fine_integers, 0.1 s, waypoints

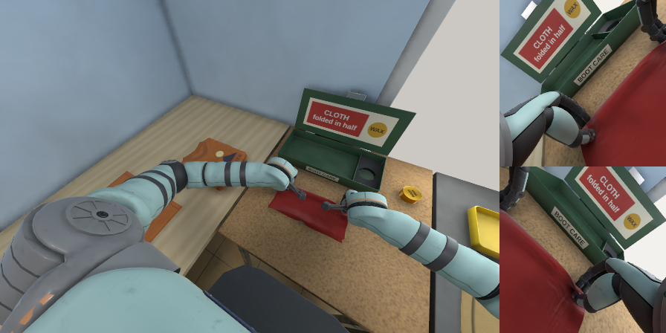R 489 -58 11, -2 1 -100, 100 1 -2, 6, tips 13 32 102, 18 50 104, 3 51 104. L 486 132 13, -2 0 -100, -100 -1 2, 14, tips 12 -26 104, 18 -53 106, 3 -52 105. Base. Camera 126 42 583, 51 36 -78, 51 -86 -6
48863,-5752,1133,-21937,-22223,124,575,1320,3211,10229,1774,5021,10419,325,5073,10427,48647,13243,1259,22266,-22004,-164,1358,1229,-2604,10400,1768,-5253,10553,349,-5190,10531,0,0,0

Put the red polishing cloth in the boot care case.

48590,-5780,1077,-21918,-22215,218,0,1478,4408,9762,1695,4051,10082,329,4696,10299,48548,13326,1065,22280,-22016,-174,0,1429,-4404,9800,1668,-4053,10053,349,-4490,10231,-5,-4,2
